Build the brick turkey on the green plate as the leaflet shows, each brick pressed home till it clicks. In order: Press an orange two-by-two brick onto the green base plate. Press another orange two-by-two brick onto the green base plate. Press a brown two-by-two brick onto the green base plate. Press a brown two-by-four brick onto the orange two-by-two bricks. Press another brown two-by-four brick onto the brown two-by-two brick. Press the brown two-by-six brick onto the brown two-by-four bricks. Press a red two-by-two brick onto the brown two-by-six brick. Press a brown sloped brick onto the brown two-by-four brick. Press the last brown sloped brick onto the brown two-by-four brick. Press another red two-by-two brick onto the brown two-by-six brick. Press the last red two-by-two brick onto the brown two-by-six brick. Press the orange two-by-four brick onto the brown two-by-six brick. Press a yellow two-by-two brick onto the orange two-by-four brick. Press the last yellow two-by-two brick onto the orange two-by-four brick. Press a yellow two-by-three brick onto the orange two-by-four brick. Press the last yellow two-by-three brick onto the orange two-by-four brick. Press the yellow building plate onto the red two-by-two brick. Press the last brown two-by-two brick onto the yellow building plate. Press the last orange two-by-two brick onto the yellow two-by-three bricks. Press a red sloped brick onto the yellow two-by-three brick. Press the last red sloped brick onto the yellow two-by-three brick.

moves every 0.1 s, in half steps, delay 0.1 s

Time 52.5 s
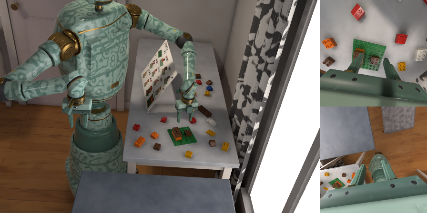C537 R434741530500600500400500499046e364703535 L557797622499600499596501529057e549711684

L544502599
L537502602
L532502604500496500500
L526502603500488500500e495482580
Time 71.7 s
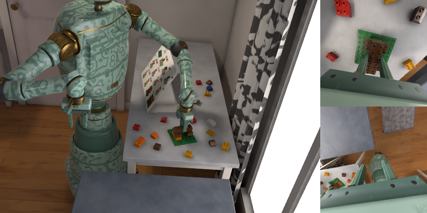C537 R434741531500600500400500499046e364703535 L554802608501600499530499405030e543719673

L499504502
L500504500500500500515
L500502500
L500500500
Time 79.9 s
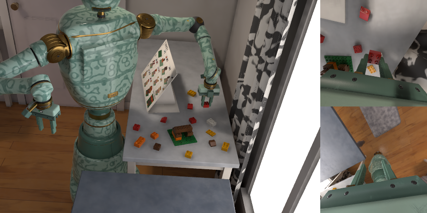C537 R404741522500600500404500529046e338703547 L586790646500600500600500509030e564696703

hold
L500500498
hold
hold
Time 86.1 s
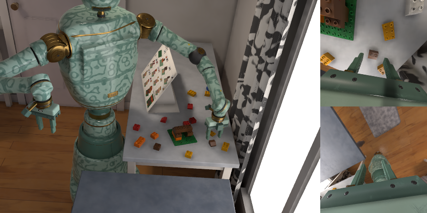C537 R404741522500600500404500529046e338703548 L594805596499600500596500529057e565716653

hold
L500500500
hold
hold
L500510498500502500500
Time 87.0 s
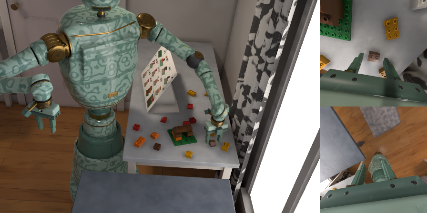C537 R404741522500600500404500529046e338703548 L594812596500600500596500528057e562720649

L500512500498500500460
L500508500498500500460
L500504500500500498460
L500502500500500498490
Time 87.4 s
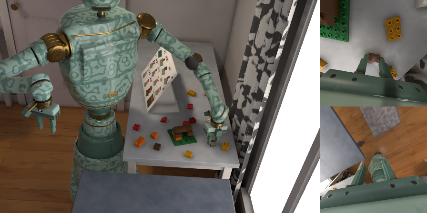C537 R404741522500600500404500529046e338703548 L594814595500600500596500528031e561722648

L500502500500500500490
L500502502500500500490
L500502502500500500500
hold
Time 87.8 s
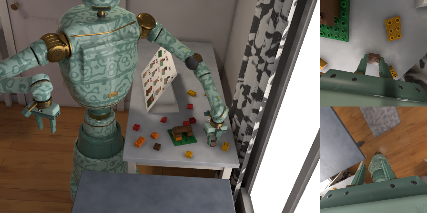C537 R404741522500600500404500529046e338703548 L594814595500600500596500528031e561722648

hold
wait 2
L496478501e514480511
L487454502e526464527
L461442503e529458542
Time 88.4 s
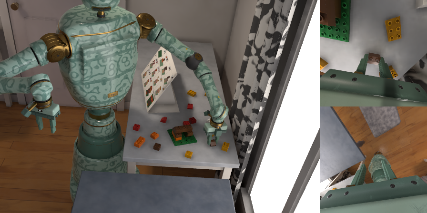C537 R404741522500600500404500529046e338703548 L593812595500600500596500528031e562720649

L432442505
L414448506
L408458505502498502500
L406464504
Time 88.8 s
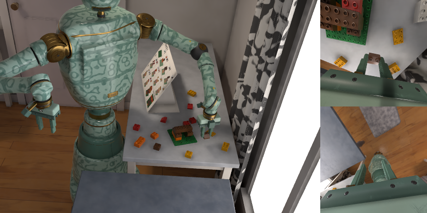C537 R404741522500600500404500529046e338703548 L578799596501600499596499528031e568711660

L404466506
L401472508
L406480506
L428506504
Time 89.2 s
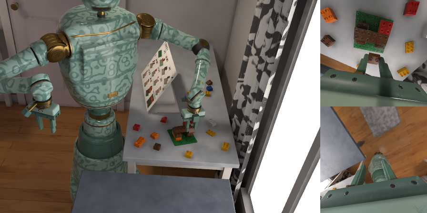C537 R404741522500600500404500529046e338703548 L559793597501600500596499529031e569709662

L455532502
L480538501
L494530501
hold
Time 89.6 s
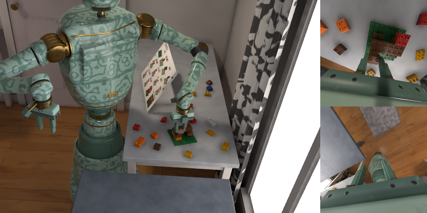C537 R404741522500600500404500529046e338703548 L549798598500600501596500529031e568712659

L500504500
L500500500
hold
hold
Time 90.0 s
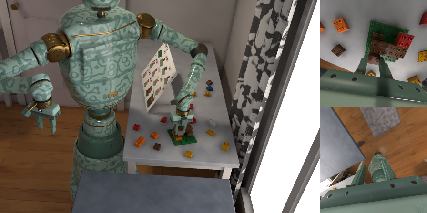C537 R404741522500600500404500529046e338703548 L548800598500600500596500529031e567713659

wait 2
L499502506500498500500
L500504510
L501506508
L499506504
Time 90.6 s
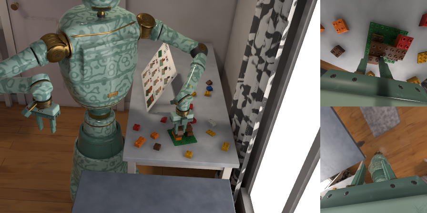C537 R404741522500600500404500529046e338703548 L549801599500600500595500530031e567713660

L498506502
L498504502
L500506502
L500510500
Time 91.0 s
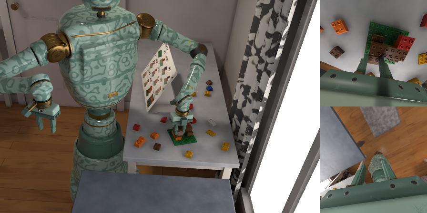C537 R404741522500600500404500529046e338703548 L548802599500600500595500530031e567714660

L500512500
L500510500
L500510502
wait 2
L500508502
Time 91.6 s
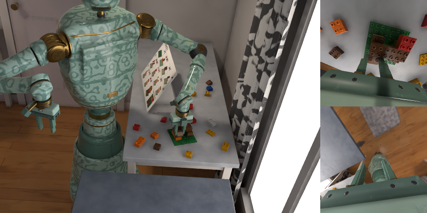C537 R404741522500600500404500529046e338703548 L548803599500600500595500530031e567715660

L500504502
hold
L500502500500500500514
hold
L500498500
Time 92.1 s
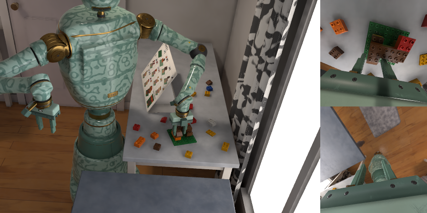C537 R404741522500600500404500529046e338703548 L548803599500600500595500530045e567715660

hold
L500492502
L501474504500494500500
L504456511500486500500
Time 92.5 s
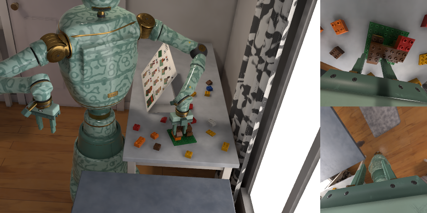C537 R404741522500600500404500529046e338703548 L548800599500600500595500532045e567713661

L507458544500478500500
L515470580500470500513
L520488599500466500500
L525502602502464500500
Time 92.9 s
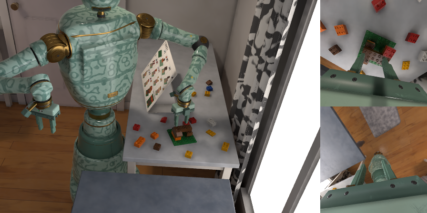C537 R404741522500600500404500529046e338703548 L551794614500600499586500551058e569707677

L536510595502464500500
L549512592500466500500
L560512585500466500500
L568512579500466500500
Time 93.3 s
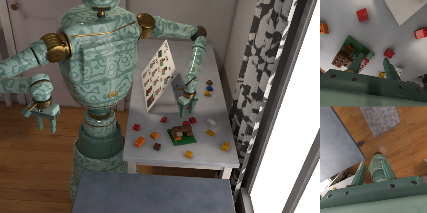C537 R404741522500600500404500529046e338703548 L560796632500600500572500570058e567703691

L573510573500466500500
L576510568502466500500
L566508556502466500500
L552506541500468500500
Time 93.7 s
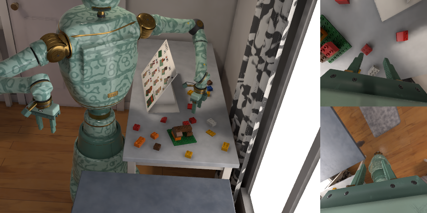C537 R404741522500600500404500529046e338703548 L576798648500600500551500586058e564698702

L529502523500480498500
L509500508
hold
L500500500500500500500
hold
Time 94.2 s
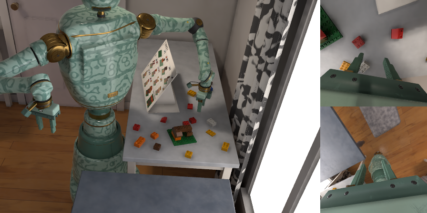C537 R404741522500600500404500529046e338703548 L581799652500600500540500592058e563697704

hold
B495503500
B486508500
B476513500
B468517501
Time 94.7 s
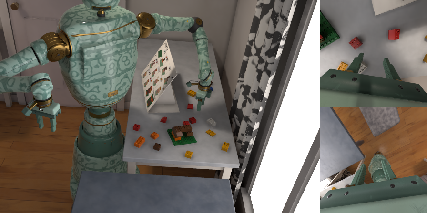C537 R403741526500600501404500529046e338703551 L581799656500600501540499592058e563697707

B463519501
B460521501
B459522501
B462520501
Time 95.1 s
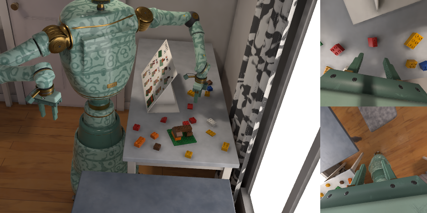C537 R400741545500600500404500528046e335703568 L577799676500600500539500592058e560697725

B468517501
B476513501
B485508501
hold
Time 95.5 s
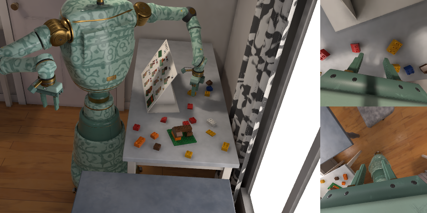C537 R398741561500600500404500528046e333703585 L575799691500600500539500592058e557697743

hold
hold
hold
hold
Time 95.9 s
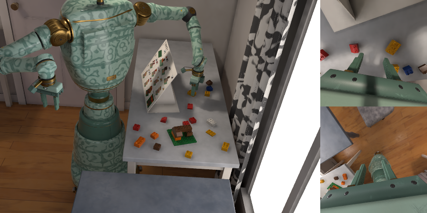C537 R398741560500600500404500528046e333703585 L575799691500600500539500592058e557697743

hold
hold
L512500522500486500500
L528500548500470500500
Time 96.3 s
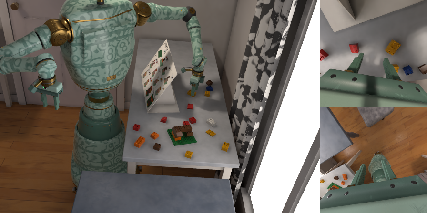C537 R398741560500600500404500528046e333703585 L576799693500600500535500594058e556697744

L542500570500466500500
L552500584500466500500
L555502589500466500500
L557502591500466500500
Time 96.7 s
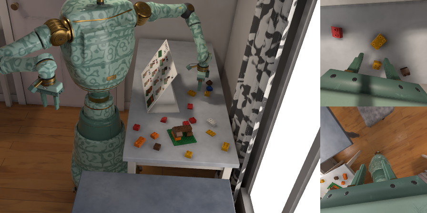C537 R398741560500600500404500528046e333703585 L587799710500600500509500600058e554694749

L557500593500466500500
L555500591500466498500
L555504591500466498500
L554506587500468500500
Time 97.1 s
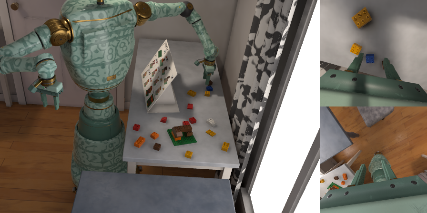C537 R398741560500600500404500528046e333703585 L598800728500600500486500599058e553693751

L546514573500468500500
L535524557502468498500
L520530534502474498500
L506528511500480498500
